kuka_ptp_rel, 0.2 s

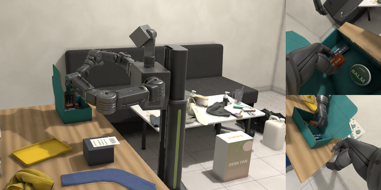R joints 96 90 -78 132 96 -57 10, 417 -261 912, 13 11 -99, 80 57 17, 35, tips 12 15 104, 18 63 105, 3 63 106, -11 64 102, -23 66 92. L joints 87 30 -79 98 97 -63 -14, 491 -16 849, -1 0 -100, -17 99 1, 28, tips 13 -17 105, 18 -58 106, 4 -58 105, -10 -57 103, -23 -54 92. Torso joints 530. Base. Camera 573 1802 1499, -25 -92 -31, -97 25 3

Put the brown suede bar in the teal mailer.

R: PTP_REL {A1 -0.05, A2 0.07, A3 -0.03, A4 -0.02, A5 0.03, A6 0.08, A7 -0.10}
R: GRIP(35.7)
L: PTP_REL {A1 -2.02, A2 -0.09, A3 -0.89, A4 -0.81, A5 -1.32, A6 1.56, A7 -1.30}
L: GRIP(13.2)
